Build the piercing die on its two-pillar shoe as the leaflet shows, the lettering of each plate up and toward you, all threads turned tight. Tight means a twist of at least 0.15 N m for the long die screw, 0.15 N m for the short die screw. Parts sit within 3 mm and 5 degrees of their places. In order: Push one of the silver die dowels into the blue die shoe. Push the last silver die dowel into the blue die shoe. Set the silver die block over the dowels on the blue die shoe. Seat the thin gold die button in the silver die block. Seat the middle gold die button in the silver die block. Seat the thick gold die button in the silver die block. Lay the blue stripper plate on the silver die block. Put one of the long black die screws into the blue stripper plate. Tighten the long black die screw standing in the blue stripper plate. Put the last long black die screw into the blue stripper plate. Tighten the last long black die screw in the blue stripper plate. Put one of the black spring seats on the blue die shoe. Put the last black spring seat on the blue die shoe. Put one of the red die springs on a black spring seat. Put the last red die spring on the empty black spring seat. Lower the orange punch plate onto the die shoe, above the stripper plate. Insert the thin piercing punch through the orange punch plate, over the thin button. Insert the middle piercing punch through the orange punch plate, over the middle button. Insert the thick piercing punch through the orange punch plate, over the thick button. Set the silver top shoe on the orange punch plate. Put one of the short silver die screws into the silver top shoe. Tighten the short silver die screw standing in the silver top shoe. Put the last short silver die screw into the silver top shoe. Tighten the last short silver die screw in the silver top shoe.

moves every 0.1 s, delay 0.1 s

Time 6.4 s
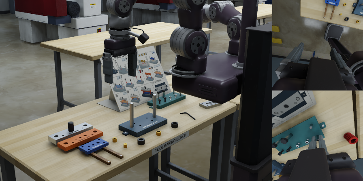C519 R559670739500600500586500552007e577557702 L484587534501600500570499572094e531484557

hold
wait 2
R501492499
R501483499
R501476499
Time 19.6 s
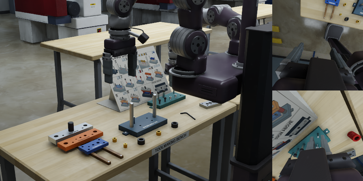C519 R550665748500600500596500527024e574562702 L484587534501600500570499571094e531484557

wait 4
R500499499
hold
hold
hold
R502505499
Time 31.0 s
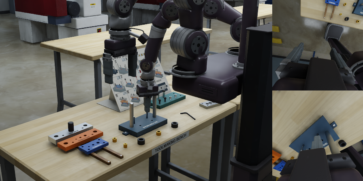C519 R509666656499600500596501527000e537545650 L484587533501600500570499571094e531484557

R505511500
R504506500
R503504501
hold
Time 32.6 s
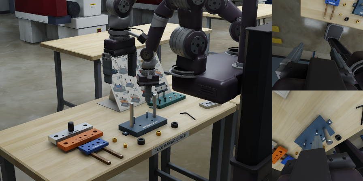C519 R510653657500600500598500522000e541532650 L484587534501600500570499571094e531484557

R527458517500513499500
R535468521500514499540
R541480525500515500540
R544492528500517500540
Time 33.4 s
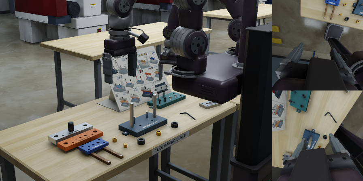C519 R539633676499600500597501477078e563512662 L484587533501600500570499571094e530484557

R543521527501518499500
R543523527501518499500
R542523526501518500500
R542524526501518500500
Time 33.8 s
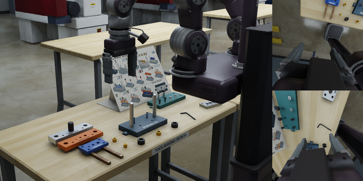C519 R557642687500600500588500452078e570518675 L484587534501600500570499571094e530484557

R542524527500517500500
R543524527500516500500
R543523527501515500500
R542524525501513500500
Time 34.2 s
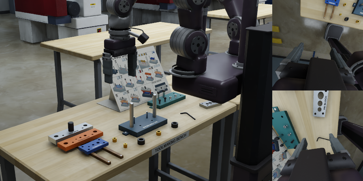C519 R575652699499600499573500431078e581527688 L484587534501600500570499571094e530484557

R541526524501512499500
R538528522501510499500
R532531519501508500500
R522528513501506500500
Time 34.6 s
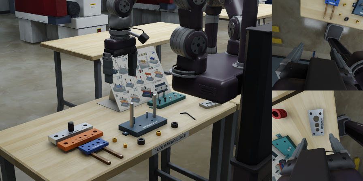C519 R592663709500600500560500420078e595538698 L484587534501600500570499571094e530484557

R510520505
R503512501
R501506500500501500500
R500503499
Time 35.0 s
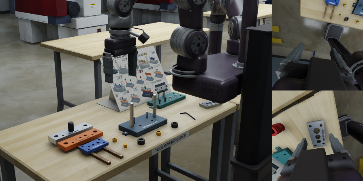C519 R597673713500600500555500417078e599547701 L484587534501600500570499571094e531484557

hold
R501501500
R501500500
hold
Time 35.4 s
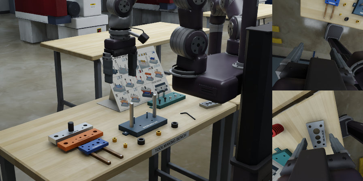C519 R597674713500600500555500416078e599548702 L484587534501600500570499571094e531484557

hold
hold
hold
R499499499
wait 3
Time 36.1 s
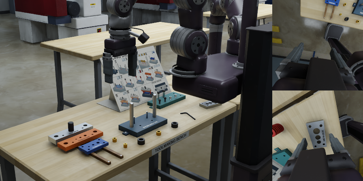C519 R597674713500600500555500416078e599548702 L484587534501600500570499571094e531484557

R500508499
R500515499
R501515499
R501511500
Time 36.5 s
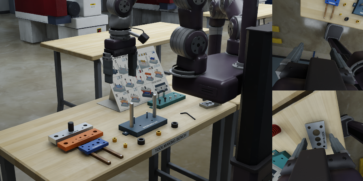C519 R597678713500600500554500416078e599551702 L484587534501600500570499571094e531484557

R500506499
R500502499
hold
R501499499501500500460
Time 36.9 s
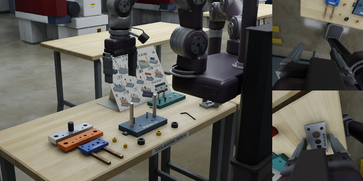C519 R597680713500600500555500416078e599554702 L484587534501600500570499571094e531484557

R500499499501500500460
R500499499500500500460
R500499500500500500490
R500499500500500500490
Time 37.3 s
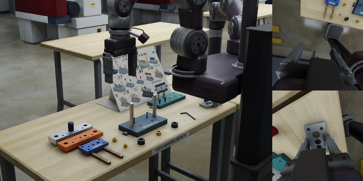C519 R597680713500600500555500416058e599554702 L484587534501600500570499571094e531484557

R500499500500500500490
hold
hold
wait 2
R500491499
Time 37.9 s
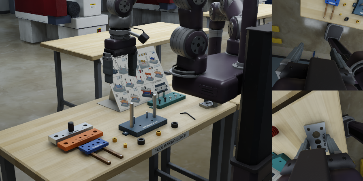C519 R597680713500600500555500416058e599554702 L484587534501600500570499571094e531484557

R498483497e497483503 Le500500501
R490477490500499500500e490478496
R480475480e481477491 Le500500501
R471479471500498500500e471481489 Le500500500
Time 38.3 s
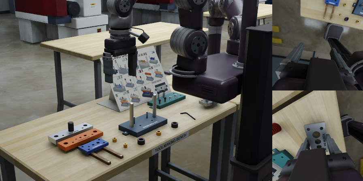C519 R595675711500600500555500417058e597549702 L484587534500600500570500571094e531485557

R464485466500497500500e462488487 Le500500499
R461490463499497500500
R460492463499497501500
R461493463500497501500
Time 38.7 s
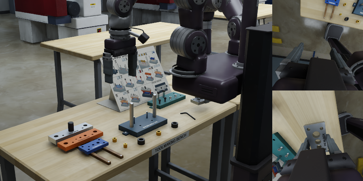C519 R581669698501600501558500418058e581542696 L484587534501600500570500571094e531485557

R461492463500497501500
R462492462499496500500
R461492463500496500500
R461492463500496501500
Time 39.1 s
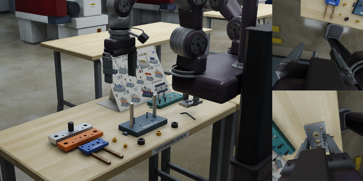C519 R563667682500600500562500421058e563540683 L484587534501600500570500571094e531485557

R461492463499496501500
R462492463499496501500
R462492464500496501500
R461493464500496500500
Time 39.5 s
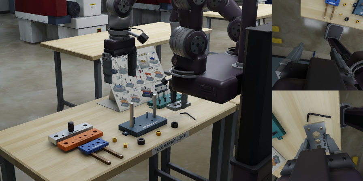C519 R546664666500600500566500425058e549538665 L484587534501600500570500571094e531485557

R462493465500497500500e476497463 Le501500500
R466493470500498501500e474496471 Le500501500
R471493474500498501500e476497476 Le500501500
R474494476500498500500e483498477 Le500501500
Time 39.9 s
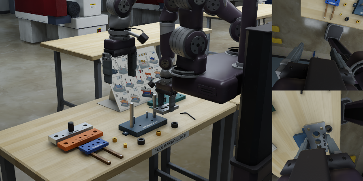C519 R530662652500600500569500428058e538536650 L484587533501600500570500571094e531485557

R473495474500498500500e489501474 Le500501500
R470496472
R477498478500499501500
R486501487500499501500
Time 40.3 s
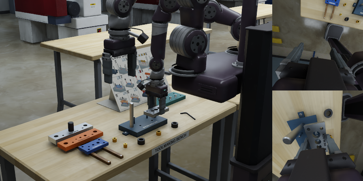C519 R518661641501600500571500429058e533536639 L484587534501600500570499571094e531485558

R494501494
R498500498
R499498499
hold
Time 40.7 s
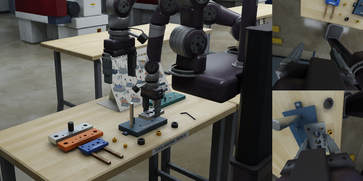C519 R514662637500600500571500430058e532538636 L484587534501600500570499571094e531485558

hold
hold
hold
hold
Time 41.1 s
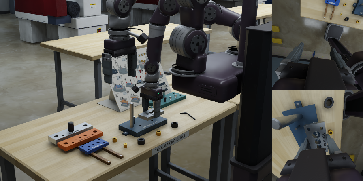C519 R513662637500600500571500430058e532538636 L484587533501600500570499571094e531485558

hold
hold
R502497501
R503497501
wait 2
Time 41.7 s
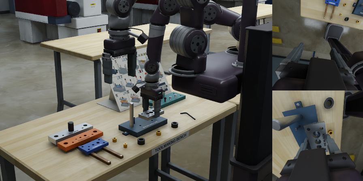C519 R514662637500600500572500430058e532538636 L484587534501600500570499571094e531485558

hold
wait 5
R496498504
R491499509
R485499514
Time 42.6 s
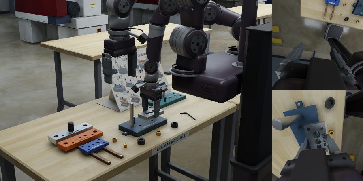C519 R512663638500600500572500430058e532538637 L484587534501600500570499571094e531485558

R483500517500500501500
R484499515
R490499510
R495498505
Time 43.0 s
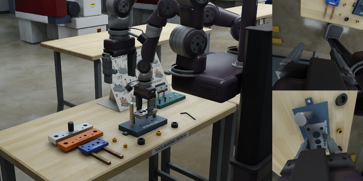C519 R505664644500600500571500430058e531541641 L484587534501600500570499571094e531485558

R500499501
R501500499
R501501500
R501501500
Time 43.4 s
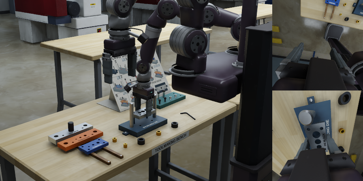C519 R504665645500600500571500430058e531543642 L484587534501600500570499572094e531485558

R501501500
R502501500
R502502500
hold
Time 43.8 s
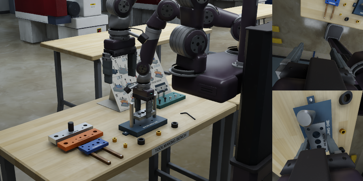C519 R504666645499600500571501430058e531544642 L484587534501600500570499571094e531485558

R501498500
hold
hold
R502503500
R502508500
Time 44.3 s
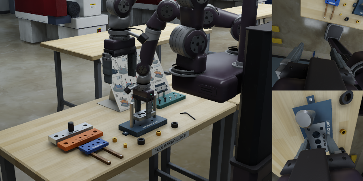C519 R504667645499600500571500430058e531545642 L484587534501600500570499571094e531485558

R501511500
R501511500
R502509500
R502505500
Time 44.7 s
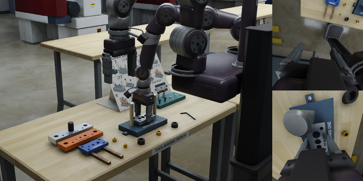C519 R504672645500600500571500430058e530550642 L484587534501600500570499571094e531485558

R501501500
hold
hold
hold
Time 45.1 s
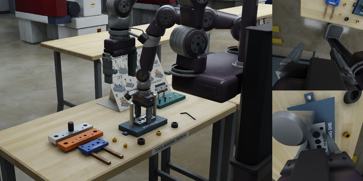C519 R505674645500600500572500430058e529552642 L484587534501600500570499572094e531485558

R501501500500500500512 L501502505500501500500
R501500500 L502506510500502500460
R501494500 L502517518500505500460
R501484501 L501529525500507500460
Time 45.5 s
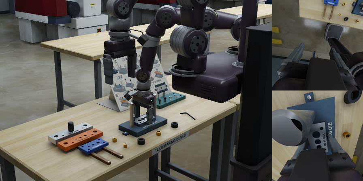C519 R504674645500600500572500430070e529552642 L484590536501600500572499570074e531485558

R502473501500498501500 L501537529500510501474
R503465503500495500500 L502541531500513501500
R506458507500492500500 L503543532501516501500
R510453513500489499500 L502543533501517501500
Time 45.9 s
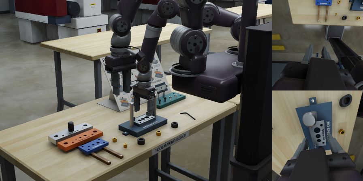C519 R505662646499600500575501434070e531542642 L484606549501600499582499557032e521489558

R515455522500487499500 L502543533500518501500
R519460529500485499500 L502543533500519501500
R523467535500483499500 L502543533501520501500
R525474539500482499500 L502543533501520501500
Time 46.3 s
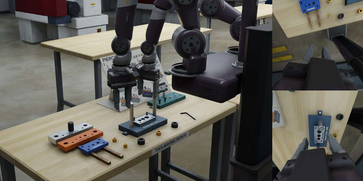C519 R511644656499600500587501451070e539525648 L485625563501600499594499533032e504499562

R527481542500481499500 L502543533501520501500
R529486544500481499500 L502543533500520501500e465541533
R531490545500482499500 L502543532500519501500e470543535
R530492545500482499500 L502543532501517501500e478544536
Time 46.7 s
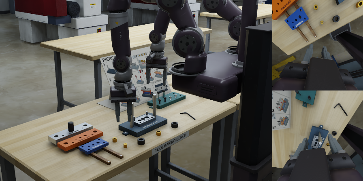C519 R522636674499600500597501476070e549516660 L485644576501600499600499504032e488515574

R530493545501483499500 L502543532501516501500
R529493544501485500500 L502542531501514501500
R528499541501488499500 L502541528501512501500
R525505535500491499500 L501537523501509501500
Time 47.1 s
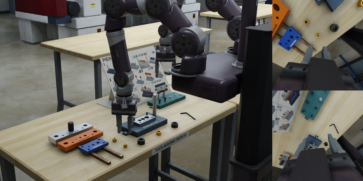C519 R534633693499600500600501500070e558514671 L486663590501600499598499482032e481534590

R516510523500494499500 L501527514501505501500
R508512511501497500500 L500516506
R504508503 L500508501
L501504499
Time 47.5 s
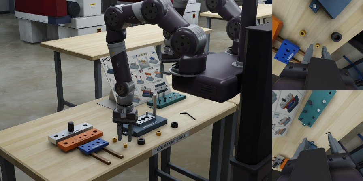C519 R540638701499600500600501507070e562518679 L486674595500600500597500476032e481546597

hold
L501500500
L500500500
hold
